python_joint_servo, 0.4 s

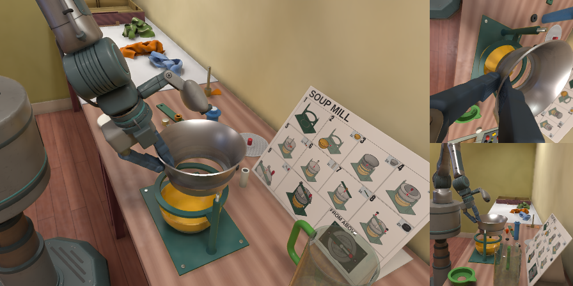R joints 78 30 120 56 24 -15, 224 -494 980, 39 -17 -91, 83 -36 42, 4. Torso joints 256. Camera -125 -855 1413, 66 45 -60, 61 -79 8
arm.servo_j([1.357, 0.530, 2.093, 0.974, 0.425, -0.263])
arm.gripper.move(0.004)
torso.move(0.256)

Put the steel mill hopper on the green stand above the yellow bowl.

arm.servo_j([1.394, 0.553, 2.125, 1.038, 0.408, -0.360])
arm.gripper.move(0.000)
